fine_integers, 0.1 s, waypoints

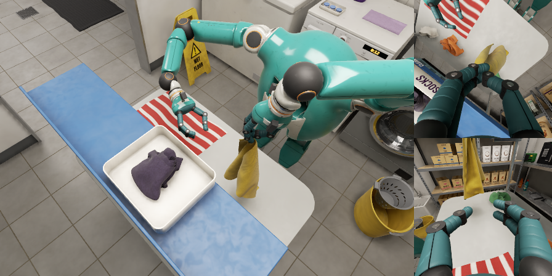R 466 -149 1036, 23 95 -21, 97 -23 1, 37, tips 0 -28 145, 12 26 146, -12 26 147. L 475 67 1239, 6 -24 -97, -55 80 -23, 0, tips 0 -6 142, 12 3 143, -12 -1 147. Base. Camera 845 239 1809, -41 -37 -83, -70 72 2
46638,-14903,103591,-15511,-12366,-12659,3665,0,-2756,14527,1152,2627,14636,-1151,2611,14655,47466,6718,123925,8992,-29693,3928,0,0,-552,14184,1151,316,14290,-1151,-88,14653,0,0,0

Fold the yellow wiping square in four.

44538,-13224,103448,-16253,-11496,-13516,3711,0,-2852,14514,1152,2718,14622,-1152,2688,14634,47473,6722,123883,8845,-29763,3966,22,0,-2812,12481,1152,1955,13273,-1151,2293,13094,27,29,5
